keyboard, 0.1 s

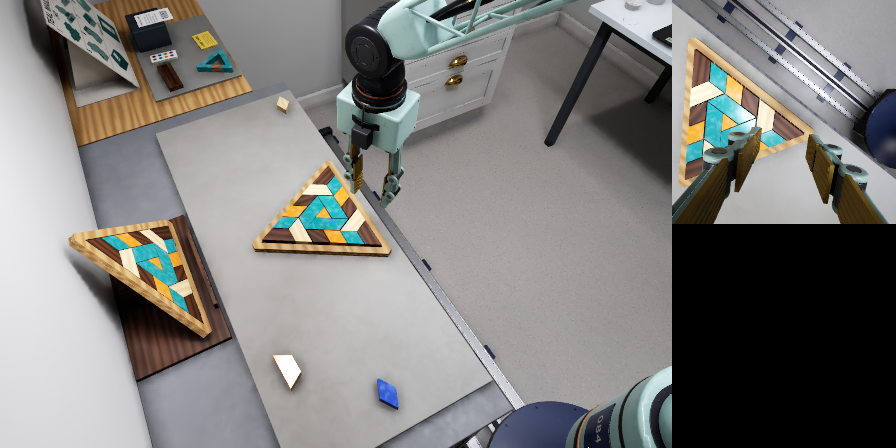R 64 734 615, 0 100 0, 84 0 -54, 60. Base. Camera 926, -1 81 58, 100 1 0

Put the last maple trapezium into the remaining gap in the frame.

esc
